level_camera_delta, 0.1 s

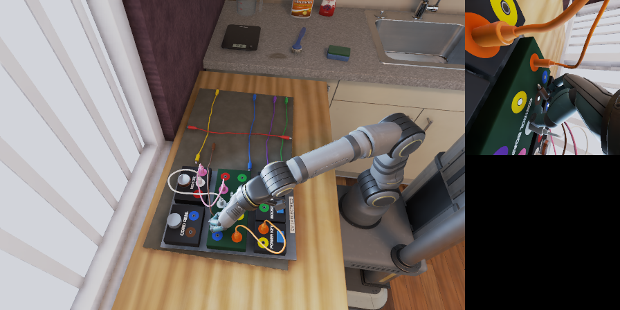R -42 676 317, -45 79 42, -61 7 -79, 11, tips 15 23 90, 14 57 92, 5 36 65. Base. Camera 1623, 0 79 61, 100 1 0

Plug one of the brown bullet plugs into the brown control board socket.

R500493499490500488499t500500500i500497500m500500499 B500500500
